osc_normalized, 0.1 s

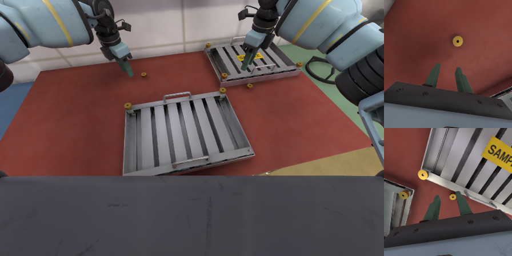R 665 -222 104, 1 0 -100, 76 -64 1, 38. L 678 278 63, 4 1 -100, -65 -76 -4, 37. Base. Head 0 60. Camera 189 -2 418, 50 0 -87, 0 -100 0

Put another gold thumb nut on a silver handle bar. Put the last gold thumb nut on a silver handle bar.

[0.000, 0.000, 0.000, 0.000, 0.000, 0.000, 0.32, 0.000, 0.000, 0.000, 0.000, 0.000, 0.000, 0.33, 0.015, 0.077, -0.058, 0.000, 0.000]
